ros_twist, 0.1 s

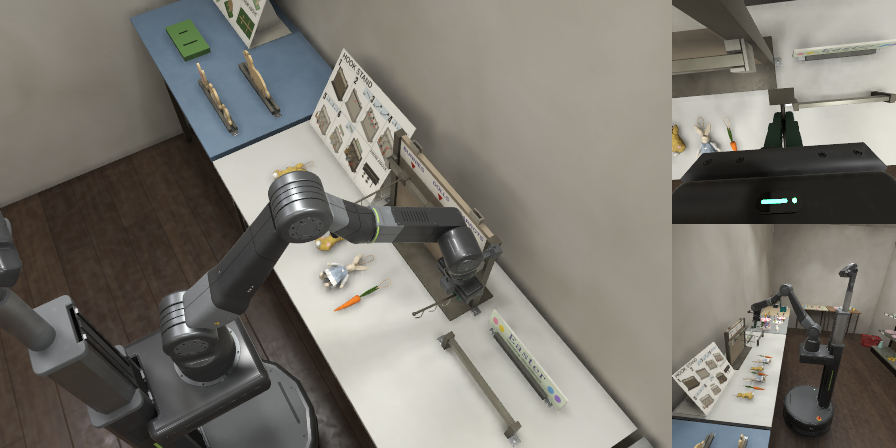R 654 -209 237, 14 0 -99, 0 -100 0, 5. Base. Camera 141 -625 1456, 24 51 -83, 87 -49 -4

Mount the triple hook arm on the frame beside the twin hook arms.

twist: {linear: {x: 0.066, y: 0.170, z: 0.133}, angular: {x: -0.01, y: 0.21, z: 0.00}}
gripper: {position: 0.000}
cmd_vel: {linear: {x: 0.000, y: 0.000}, angular: {z: 0.00}}
